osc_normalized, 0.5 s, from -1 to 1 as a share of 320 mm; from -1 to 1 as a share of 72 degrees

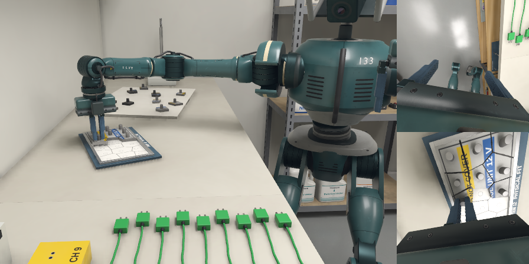R 364 -667 37, -1 1 -100, -73 69 1, 11. L 481 129 226, 0 0 -100, 0 -100 0, 110. Base. Camera 1220 -15 391, -89 -34 -31, -36 93 0

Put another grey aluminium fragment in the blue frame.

[0.000, -0.001, -0.012, 0.000, 0.000, 0.000, 1.00, 0.000, 0.000, 0.000, 0.000, 0.000, 0.000, -1.00, 0.000, 0.000, 0.000]
